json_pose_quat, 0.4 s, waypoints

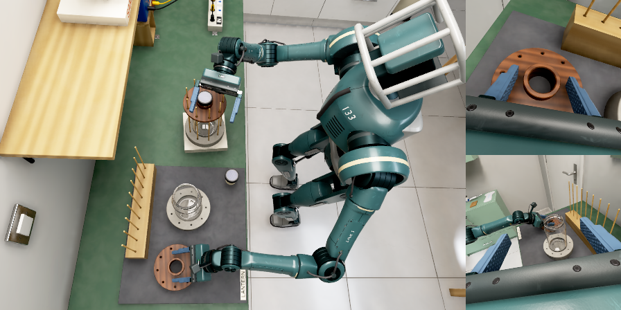R 512 72 1206, 20 94 -28, 98 -21 0, 110. L 596 478 892, 82 11 -56, 13 -99 0, 76. Base. Camera 499 523 1972, -6 -39 -92, -100 -4 9
{"right": {"position": [0.512, 0.072, 1.206], "rotation": [0.380, -0.621, -0.503, -0.467], "gripper": 0.110}, "left": {"position": [0.596, 0.478, 0.892], "rotation": [0.032, -0.881, -0.058, -0.469], "gripper": 0.076}, "base": [0.000, 0.000, 0.000]}

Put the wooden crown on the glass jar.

{"right": {"position": [0.512, 0.071, 1.206]}, "left": {"position": [0.596, 0.479, 0.893], "gripper": 0.042}}
